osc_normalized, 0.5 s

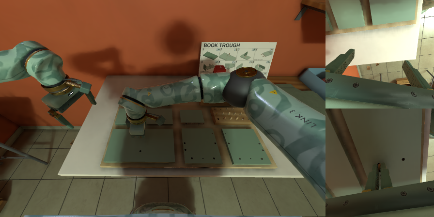R 407 90 75, 0 0 -100, -100 0 0, 6. L 436 307 185, 0 -1 -100, -94 34 -1, 110. Base. Head 0 50. Camera 149 0 554, 64 0 -77, 0 -100 0

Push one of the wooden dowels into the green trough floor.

[0.024, 0.016, -0.068, 0.000, 0.000, 0.000, 1.00, 0.000, 0.000, 0.000, 0.000, 0.000, 0.000, -1.00, 0.000, 0.000, 0.000, 0.000, 0.000]
